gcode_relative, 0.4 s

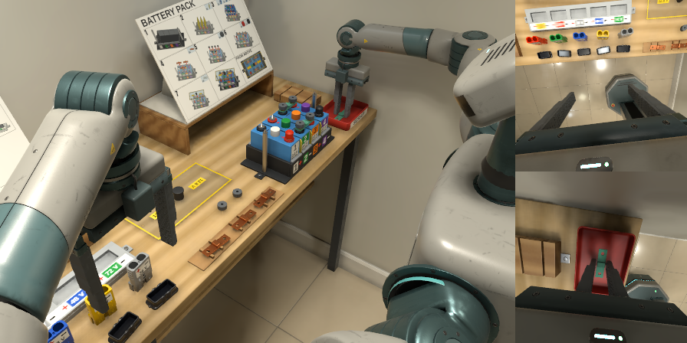R 534 -694 20, 0 0 -100, -100 7 0, 25. L 451 286 292, 0 0 -100, 0 -100 0, 128. Base. Camera 81 565 803, 41 -67 -62, -85 -53 0

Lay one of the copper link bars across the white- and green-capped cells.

T1 G91 G1 X-0.6 Y1.5 Z1.2 A0.0 B0.0 C0.0 S33.8
